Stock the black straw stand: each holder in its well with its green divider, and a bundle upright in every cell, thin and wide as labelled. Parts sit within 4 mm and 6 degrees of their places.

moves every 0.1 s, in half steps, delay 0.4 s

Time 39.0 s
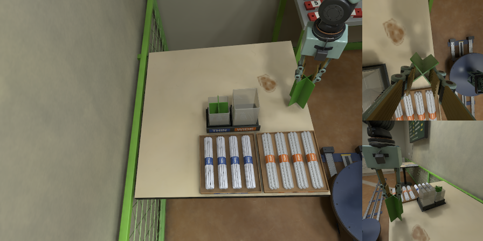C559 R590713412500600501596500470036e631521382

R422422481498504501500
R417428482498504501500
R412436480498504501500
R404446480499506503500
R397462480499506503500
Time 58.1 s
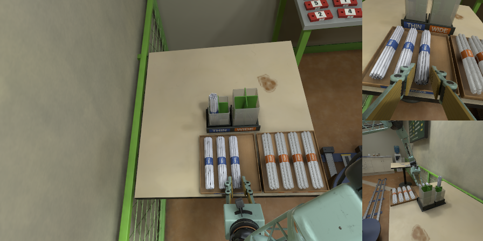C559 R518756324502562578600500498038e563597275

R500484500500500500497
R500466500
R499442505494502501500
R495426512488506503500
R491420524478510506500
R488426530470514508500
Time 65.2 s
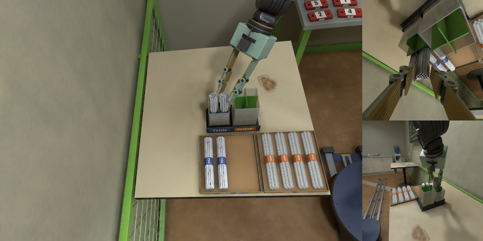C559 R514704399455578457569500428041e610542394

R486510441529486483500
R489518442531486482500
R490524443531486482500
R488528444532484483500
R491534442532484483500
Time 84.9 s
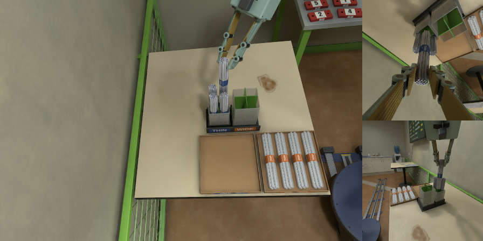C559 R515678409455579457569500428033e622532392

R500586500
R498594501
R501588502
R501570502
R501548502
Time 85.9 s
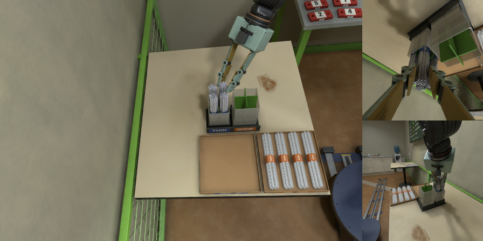C559 R515711409455578457569500428033e608550403

R500500500502500499510
hold
hold
hold
hold
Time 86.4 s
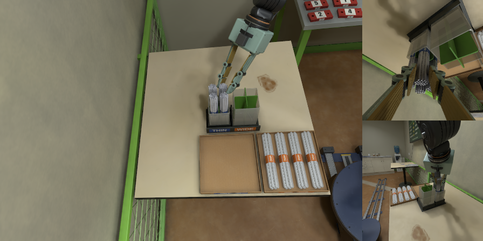C559 R515712409456579458569500428033e608550402

hold
hold
hold
hold
R500486500
R500470500
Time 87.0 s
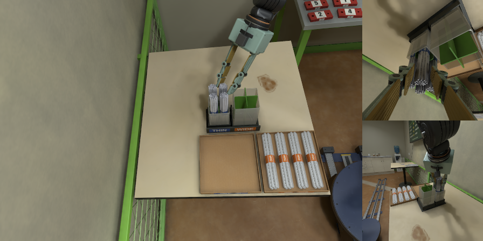C559 R515712409456579458569500428043e608550402

R500454500
R501444497
R508442486506496494500
R515448470513494490497
R521470453521490485500
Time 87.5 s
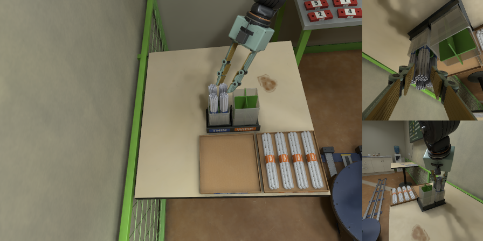C559 R515706409455579458569500428043e610546400

R529490443527488482500
R531506438530486480500
R532512437530486480500
R530516436530486480500
R528522434530484480500
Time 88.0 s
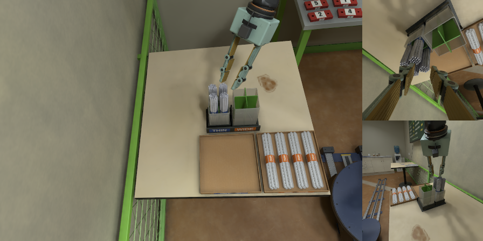C559 R519696400465588467574504432040e615533385

R527528433532484479500
R527532433532484479500
R527536433530484480500
R526538434530484480500
R525542432531484482500
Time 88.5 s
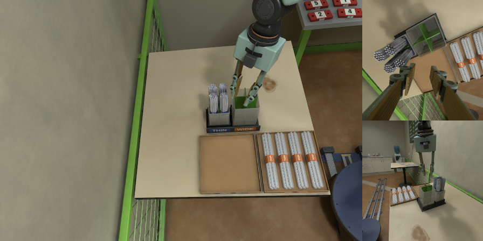C559 R527700383483598489583508444040e612527364

R524544430532484483500
R526544431530484484500
R526544431531484486500
R526546434531484486500
R526546434532486488500
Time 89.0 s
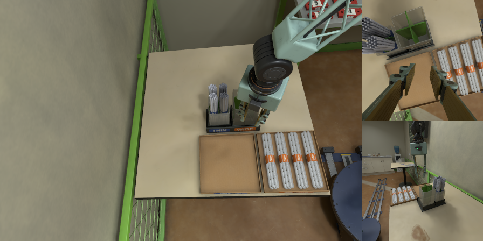C559 R534711365499599515591507459040e602530342

R527548435532486488500
R527546435533484490500
R528546437533484490500
R530548436532484491500
R530550436532484491500
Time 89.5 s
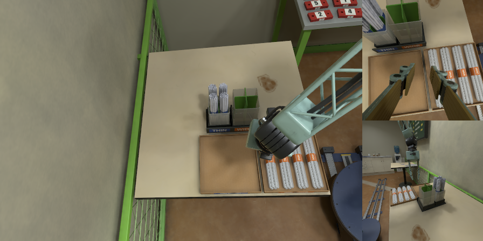C559 R542723347506590543597506475040e590541315

R529550439532486491500
R526550443530488492500
R522548450526488494500
R516542468516492495500
R510532482508496498500
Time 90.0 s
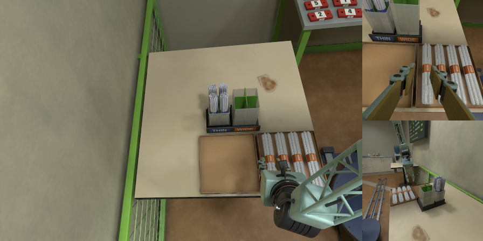C559 R549736330504572569600503491040e579562283

R504518495502498499500
R501506497
hold
hold
R500512500
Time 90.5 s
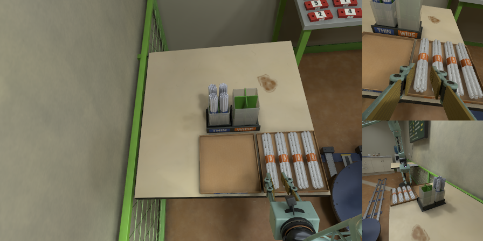C559 R553745322502561579600500498040e575579266

R500524500
R498534501
R498534501
R500532500500500500500
R502526499
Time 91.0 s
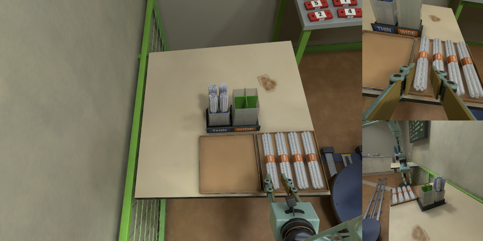C559 R553748322502562579600500498040e574580266

R499514498
hold
hold
R500500500500500500494
hold
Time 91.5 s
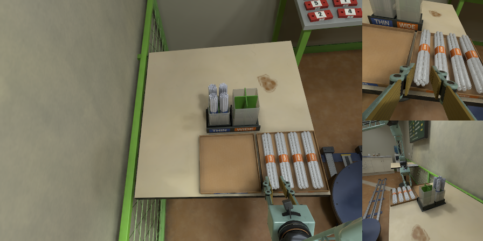C559 R553755322502561579600500497040e571588265

hold
hold
hold
hold
R500486500
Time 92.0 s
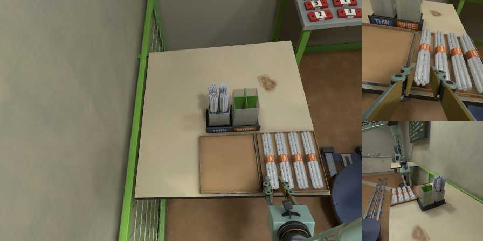C559 R552755322502561579600500497036e571587265

R501468502498500501500
R499444505493500504500
R496430509488500507500
R496430516480502514500
R494438522473504518500
R493444527470504520500
R491446528468504521500
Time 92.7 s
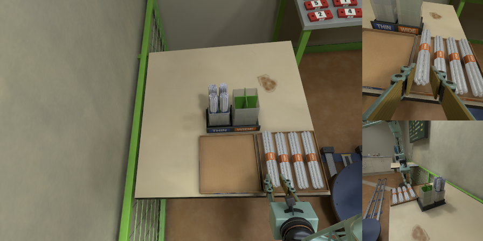C559 R552745323500565576600503498036e576575269

R491448528468504521500
R491446531468504521500
R489446532468506521500
R487446533469506518500
R487444533468508517500
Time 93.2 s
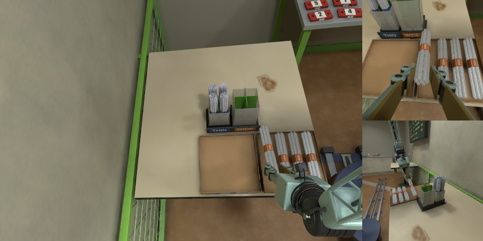C559 R550729330487582556597521492036e590546291

R486442536465508516500
R486440539465508516500
R482438541467508515500
R482436543466510513500
R481434546466510513500
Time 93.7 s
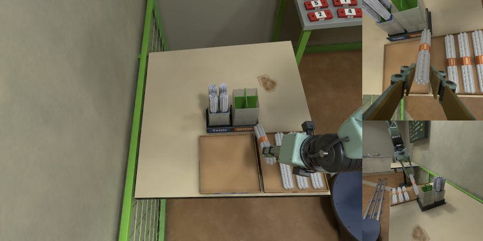C559 R547714338474592531592533477036e607525316

R479432547466510513500
R481432546466510513500
R477428548465512511500
R475426552464512510500
R474424557466510509500
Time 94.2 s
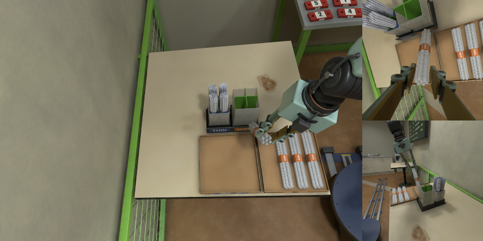C559 R542697350464593504584535459036e626513338

R472424563466510509500
R472426570466510506500
R472430579467510503500
R476442589469510499500
R480454596473510497500
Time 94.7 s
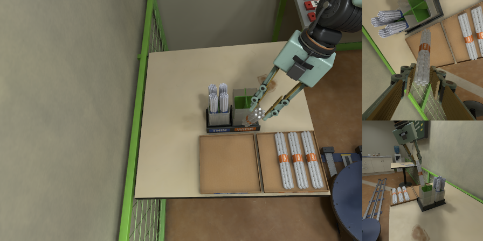C559 R537677365456587479576525440036e639509355

R482472595476508495500
R485488585483506494500
R488502563489506497500
R491510536
R493512516499502503500
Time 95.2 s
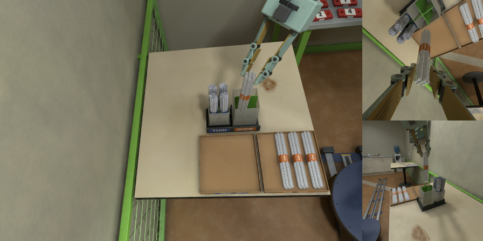C559 R532663388456580461571505430036e640513373

hold
hold
hold
hold
R499510498
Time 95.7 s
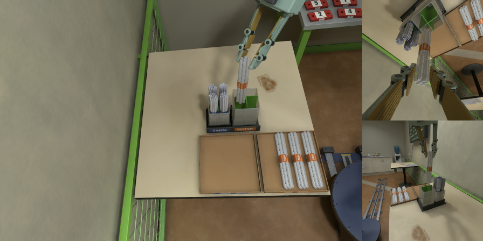C559 R531664398456579457570500428036e637518381

R499522498
R500530500
R504534502
R504546502500502500500
R501562502
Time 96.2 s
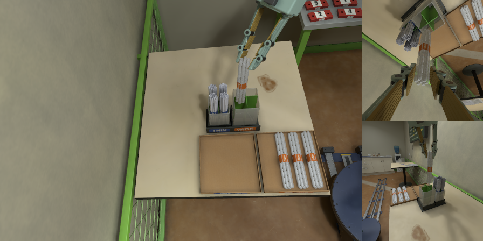C559 R530666398456579457569500428036e636518381

R500580500
R500594500
R500600500
R502596499
R502582499502500499500
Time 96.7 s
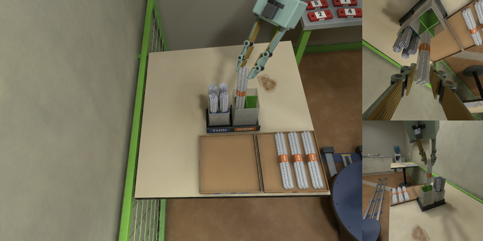C559 R531681398455579457569500428036e629525387

R500568500
R500548500
R502532499
R502516499
hold
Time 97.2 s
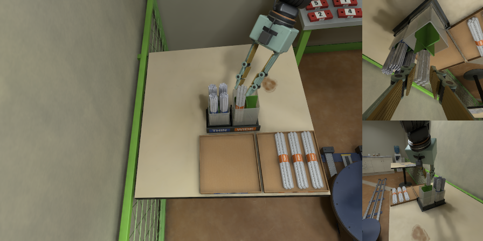C559 R531705398456579457569500428036e617538396

hold
R500498500500500500507
hold
hold
hold
hold
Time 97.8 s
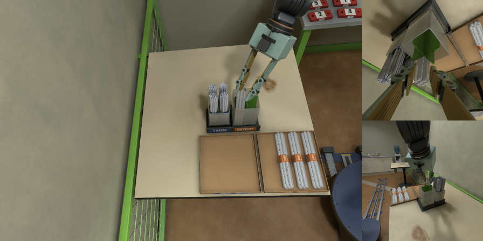C559 R531709398456579457569500428036e615540397

hold
hold
hold
hold
R500486500
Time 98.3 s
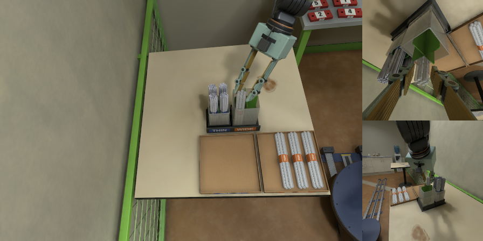C559 R531709398456579457569500428043e615540397

R500470500
R500452500
R501446497502500499500
R507444480509498499500
R515450459518494499496
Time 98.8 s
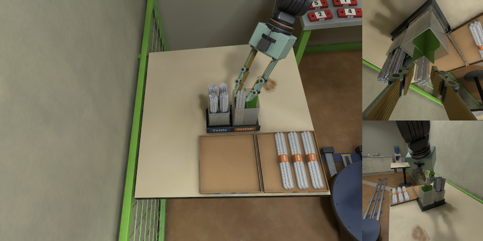C559 R531707398456579457569500428043e617538396

R520472439528492500500
R524498430532490499500
R526518426536490497500
R527526433536490495500
R531534435534488491500
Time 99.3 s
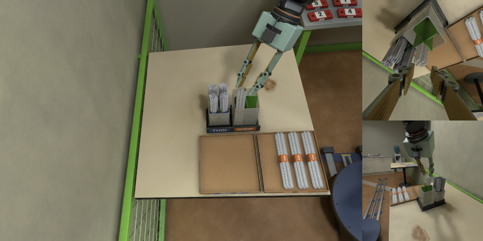C559 R533693392456582464571507430043e625525382

R532540439533488490500
R534546443534488487500
R535548445533488485500
R532548448533488485500
R530552449533488485500
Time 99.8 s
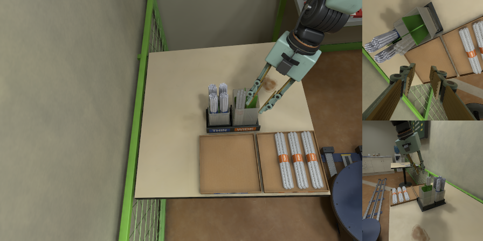C559 R540699374461592488578525442039e624518360

R531554447533488485500
R529552448533488485500
R530550449532490483500
R529548450532490483500
R529548450532490483500
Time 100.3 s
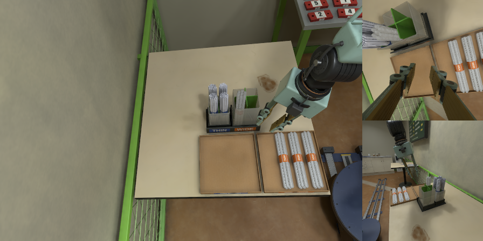C559 R548711360472595514586531460039e613522339

R526544450532492483500
R524542451533492481500
R523542449532492479500
R523540449530494480500
R522538450530494480500
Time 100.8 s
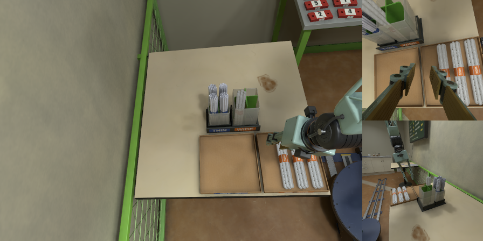C559 R556724346482590539594528479039e597534313

R519540449530494480500
R519540449530494480500
R516538453528494481500
R515538459525494483500
R511536472516496488500
